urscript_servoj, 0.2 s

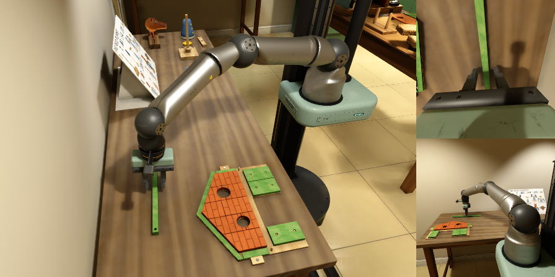R joints 82 74 43 45 134 -70 -47, 317 -671 34, -1 -7 -100, -7 -100 7, 37. Torso joints 463. Base. Camera 926 -638 690, -76 16 -63, 21 98 0
servoj([1.4261, 1.2834, 0.7564, 0.7803, 2.3318, -1.2304, -0.8151])
rq_move(169)
set_torso([0.463])
set_base([0.000, 0.000, 0.0000])

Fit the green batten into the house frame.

servoj([1.4246, 1.2955, 0.7538, 0.7797, 2.3270, -1.2177, -0.8129])
rq_move(170)
